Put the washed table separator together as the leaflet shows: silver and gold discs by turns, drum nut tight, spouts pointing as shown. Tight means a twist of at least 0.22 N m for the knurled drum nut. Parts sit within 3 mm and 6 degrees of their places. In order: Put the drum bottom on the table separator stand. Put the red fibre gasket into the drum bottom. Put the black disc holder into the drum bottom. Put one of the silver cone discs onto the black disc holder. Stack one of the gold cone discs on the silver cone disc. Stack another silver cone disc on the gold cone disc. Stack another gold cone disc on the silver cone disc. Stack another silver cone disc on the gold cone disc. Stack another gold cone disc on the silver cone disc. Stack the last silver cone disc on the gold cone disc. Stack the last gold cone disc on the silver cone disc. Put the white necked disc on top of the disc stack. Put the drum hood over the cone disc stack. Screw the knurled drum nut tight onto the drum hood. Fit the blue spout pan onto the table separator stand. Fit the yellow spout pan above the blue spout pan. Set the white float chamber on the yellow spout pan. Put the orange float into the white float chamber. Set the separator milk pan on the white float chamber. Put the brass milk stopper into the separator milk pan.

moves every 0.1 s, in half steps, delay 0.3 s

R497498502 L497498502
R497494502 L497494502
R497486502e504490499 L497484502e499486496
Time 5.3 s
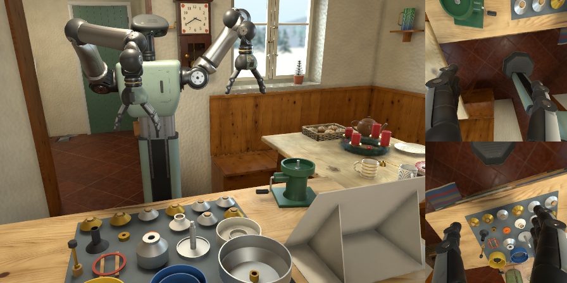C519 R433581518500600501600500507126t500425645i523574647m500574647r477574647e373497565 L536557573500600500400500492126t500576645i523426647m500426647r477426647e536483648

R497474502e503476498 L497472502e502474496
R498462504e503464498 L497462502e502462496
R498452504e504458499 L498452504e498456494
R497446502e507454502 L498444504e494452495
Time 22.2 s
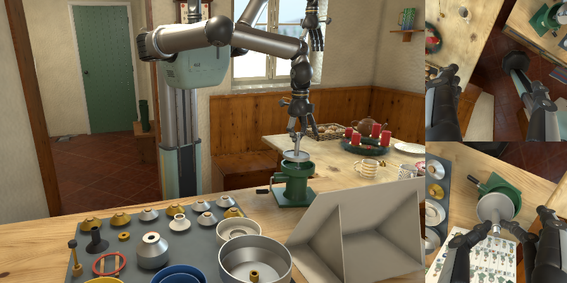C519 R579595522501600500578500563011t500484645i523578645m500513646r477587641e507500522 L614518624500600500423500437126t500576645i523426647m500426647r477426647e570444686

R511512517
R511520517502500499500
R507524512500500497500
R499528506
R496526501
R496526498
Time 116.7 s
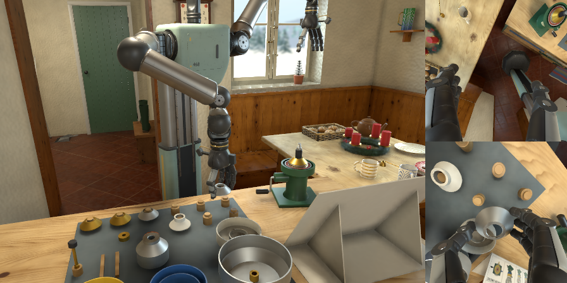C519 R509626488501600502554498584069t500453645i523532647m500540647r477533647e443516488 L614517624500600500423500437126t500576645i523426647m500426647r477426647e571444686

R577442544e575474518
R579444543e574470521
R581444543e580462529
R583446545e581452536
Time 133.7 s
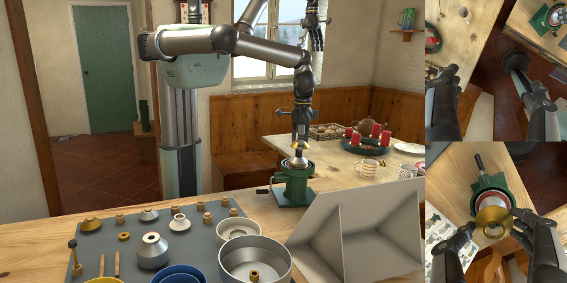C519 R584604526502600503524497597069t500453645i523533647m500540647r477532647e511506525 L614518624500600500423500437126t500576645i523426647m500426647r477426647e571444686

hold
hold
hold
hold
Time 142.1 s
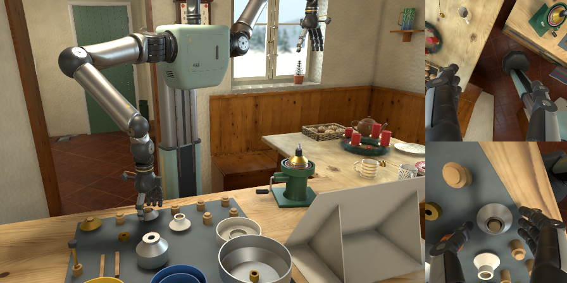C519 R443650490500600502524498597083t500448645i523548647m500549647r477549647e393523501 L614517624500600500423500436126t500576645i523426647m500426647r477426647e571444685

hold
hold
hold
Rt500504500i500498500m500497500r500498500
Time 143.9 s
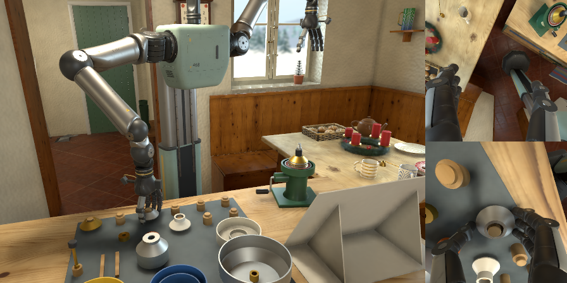C519 R443652490501600502524498597071t500453645i523536647m500542647r477536647e393524501 L614517624500600500423500437126t500576645i523426647m500426647r477426647e571444685

Rt500505499i500498499m500498499r500499499
Rt500506500
Ri500497499m500498500r500498499
Rt500505500i500496499m500498500r500496499
hold
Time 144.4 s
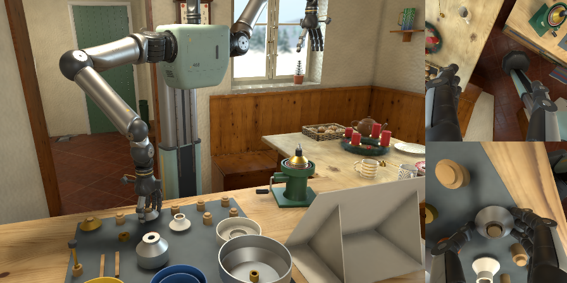C519 R443652490501600502524498597070t500453645i523533647m500541647r477533647e393524501 L614517624500600500423500437126t500576645i523426647m500426647r477426647e571444685

hold
R500478503
R501456504
R515442506
R534438511
R562440518
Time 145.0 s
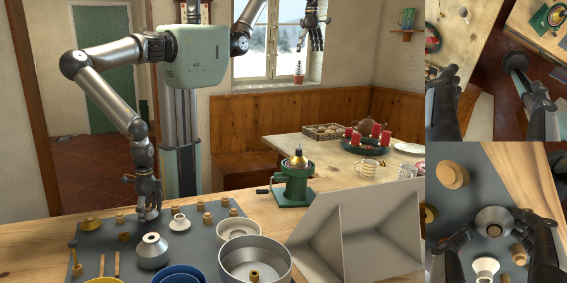C519 R443651490501600502524498597069t500454645i523533646m500540646r477533646e392524502 L614517624500600500423500437126t500576645i523426647m500426647r477426647e571444685

R586442522
R598450525
R602454527e581492458
R602456527
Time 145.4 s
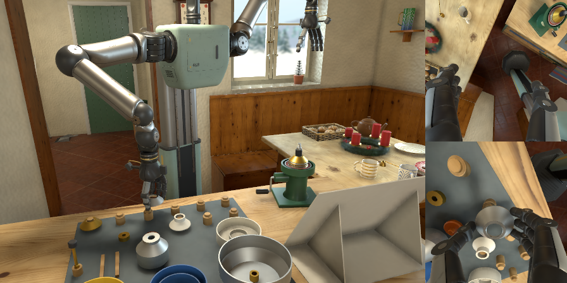C519 R450638492501600501524499597069t500454645i523533646m500540646r477533646e392521502 L614517624500600500423500437126t500576645i523426647m500426647r477426647e571444685

R600454528
R599456530
R599458527
R601458526
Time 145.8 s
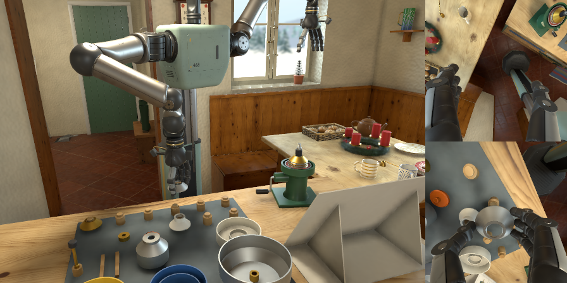C519 R472628497501600501524498597069t500454645i523533646m500540646r477533646e407519494 L614518624500600500423500437126t500576645i523426647m500426647r477426647e571444685

R602458527e606480486
R600458528e611460493
R600458528e610456501
R598460528e607456511
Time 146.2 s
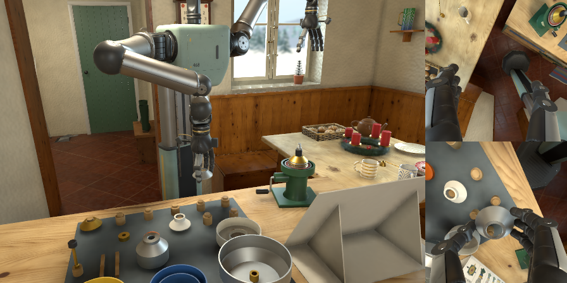C519 R494619503501600502524498597069t500454645i523533646m500540646r477533646e428518488 L614517624500600500423500437126t500576645i523426647m500426647r477426647e571444686

R600458528e609456520
R599458527e605452528
R596462527e596462532
R599462527e592474537
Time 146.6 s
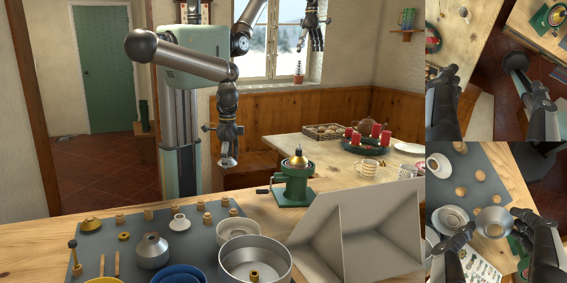C519 R517610509500600502524498597069t500454645i523533646m500540646r477533646e452509488 L614518624500600500423500437126t500576645i523426647m500426647r477426647e571444686

R600464528e594474546
R599464527e593468555
R600466528499502498500e593480562
R600470528e590492567
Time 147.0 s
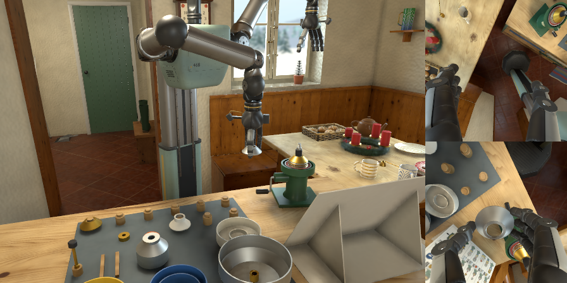C519 R539602514500600502524498597069t500454645i523533646m500540646r477533646e473500495 L614518624500600500423500437126t500576645i523426647m500426647r477426647e571444686

R598476528
R598488525
R590508524
R565532518
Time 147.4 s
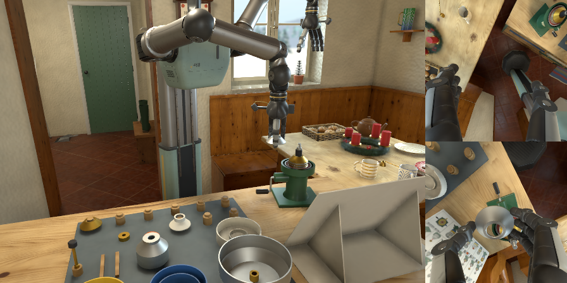C519 R562595520500600501524499597069t500454645i523533646m500540646r477533646e493496508 L614518624500600500423500437126t500576645i523426647m500426647r477426647e571444686

R533548510
R510550503
R498544497
R493530498
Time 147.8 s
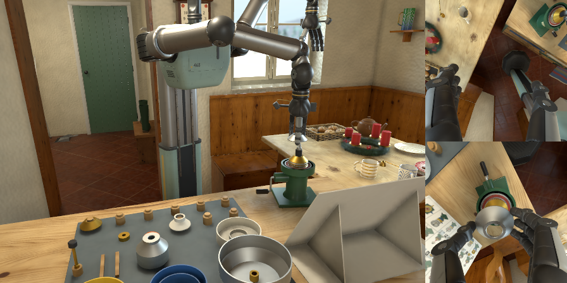C519 R580596525500600501524499597069t500454645i523533646m500540646r477533646e510501525 L614518624500600500423500437126t500576645i523426647m500426647r477426647e570444686

R496514501
R497504502500500500500
hold
R496498501
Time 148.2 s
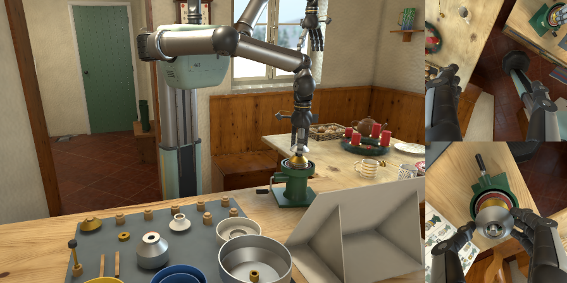C519 R583607525500600501524499597069t500454645i523533646m500540646r477533646e512508527 L614518624500600500423500437126t500576645i523426647m500426647r477426647e570444686

hold
hold
hold
R494498499
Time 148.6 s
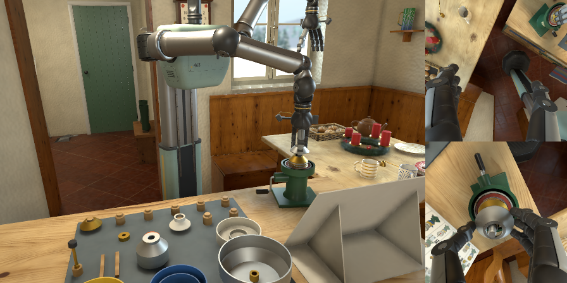C519 R583607526500600501524499597069t500454645i523533646m500540646r477533646e512508528 L614518624500600500423500437126t500576645i523426647m500426647r477426647e570444686

R492498499
hold
hold
hold
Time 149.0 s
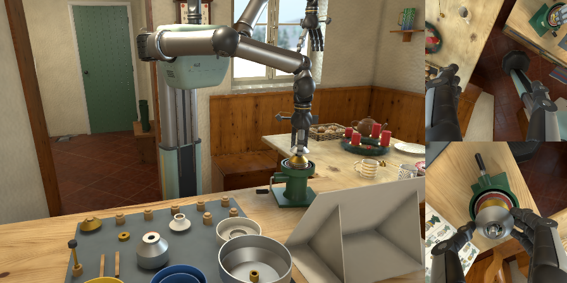C519 R583607525500600501524499597069t500454645i523533646m500540646r477533646e512508528 L614518624500600500423500437126t500576645i523426647m500426647r477426647e570444686

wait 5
R494508499
R493518501501500502500
R494522499
R496518501
